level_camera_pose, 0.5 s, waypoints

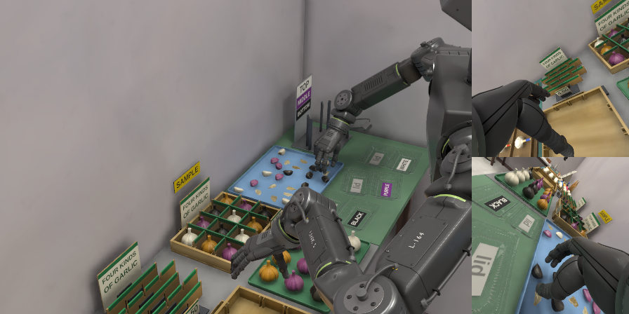R 254 985 1565, -4 100 -4, -70 -5 -71, 36, tips 13 15 104, 20 64 106, 5 64 105, -8 34 55, -18 33 50. L 30 835 934, 0 100 0, 98 0 -22, 81, tips 13 10 103, 18 -89 104, 3 -90 105, -11 -90 102, -24 -88 86. Base. Camera 1033, -1 52 86, 100 3 0
R563746641496600496430495429036t500500500i500500500m500500500r500500500l500500500 L507709484500600500598500478081t500500500i500500500m500500500r500500500l500500500 B500500500

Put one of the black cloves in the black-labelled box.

R562751638496600497430495429027t500505501i500494500m500495501
